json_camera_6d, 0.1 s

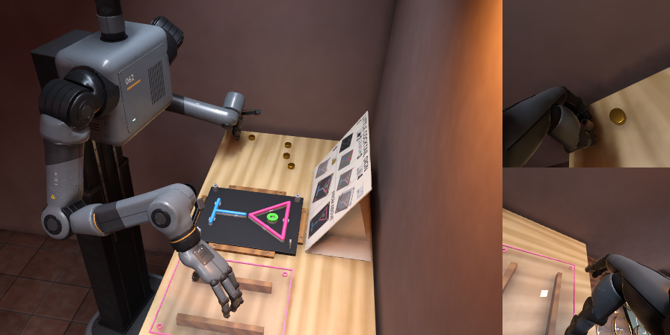R -80 276 1039, -1 80 60, 80 36 -48, 96, tips 17 -13 122, 29 106 123, 6 107 125, -18 107 121. L -56 -136 1861, -1 81 58, 8 58 -81, 22, tips 16 -26 124, 25 -65 124, 6 -65 124, -13 -40 67. Base. Camera 1006, 1 -81 -59
{"right": {"position": [-0.080, 0.276, 1.039], "rotation": [0.600, -0.477, 0.643, 0.800, 0.363, -0.478], "gripper": 0.096, "thumb": [0.017, -0.013, 0.122], "index": [0.029, 0.106, 0.123], "middle": [0.006, 0.107, 0.125], "ring": [-0.018, 0.107, 0.121]}, "left": {"position": [-0.056, -0.136, 1.861], "rotation": [0.997, -0.036, 0.074, 0.082, 0.582, -0.809], "gripper": 0.022, "thumb": [0.016, -0.026, 0.124], "index": [0.025, -0.065, 0.124], "middle": [0.006, -0.065, 0.124], "ring": [-0.013, -0.040, 0.067]}, "base": [0.000, 0.000, 0.000]}

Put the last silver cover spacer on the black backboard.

{"right": {"position": [-0.080, 0.275, 1.039], "rotation": [0.600, -0.476, 0.643, 0.800, 0.362, -0.478], "gripper": 0.096, "thumb": [0.017, -0.013, 0.122], "index": [0.029, 0.106, 0.124], "middle": [0.006, 0.107, 0.125], "ring": [-0.018, 0.107, 0.121]}, "left": {"position": [-0.058, -0.135, 1.864], "rotation": [0.996, -0.032, 0.078, 0.082, 0.584, -0.808], "gripper": 0.013, "thumb": [0.017, -0.032, 0.123], "index": [0.025, -0.061, 0.124], "middle": [0.006, -0.060, 0.124], "ring": [-0.013, -0.040, 0.066]}, "base": [0.000, 0.000, 0.000]}
